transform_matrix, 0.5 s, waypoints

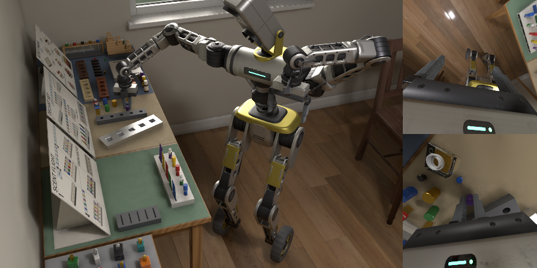R 176 -658 823, 0 -1 -100, -47 88 -1, 17. L 337 222 1190, 0 0 -100, 0 -100 0, 110. Base. Camera 1532 627 2015, -68 -43 -60, -53 85 0
right matrix: -0.885 -0.466 0.001 0.176 -0.466 0.885 -0.007 -0.658 0.002 -0.007 -1.000 0.823; gripper: 0.017
left matrix: 1.000 0.002 0.001 0.337 0.002 -1.000 0.000 0.222 0.001 0.000 -1.000 1.190; gripper: 0.110
base: 0.000 0.000 0.000

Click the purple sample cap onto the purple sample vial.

right matrix: -0.707 -0.707 0.002 0.181 -0.707 0.707 -0.008 -0.650 0.004 -0.007 -1.000 0.917; gripper: 0.000
left matrix: 1.000 0.001 0.001 0.337 0.001 -1.000 0.000 0.222 0.001 0.000 -1.000 1.190
